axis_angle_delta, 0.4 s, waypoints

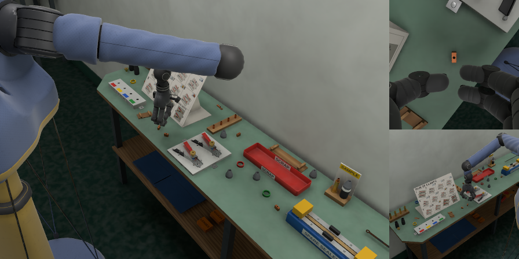R 537 -452 92, -1 0 -100, -98 21 1, 12, tips 0 -18 158, 15 16 160, -15 16 160. Base. Camera -801 -862 1163, 77 15 -63, 21 -98 2

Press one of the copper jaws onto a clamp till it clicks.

position: 0.1 0.3 -0.5; rotation: 0.02 -0.06 1.00 3.6; gripper: 1.2; thumb: 0.0 0.0 0.0; index: 0.0 0.0 0.0; middle: 0.0 0.0 0.0
base: 0.0 0.0 0.0
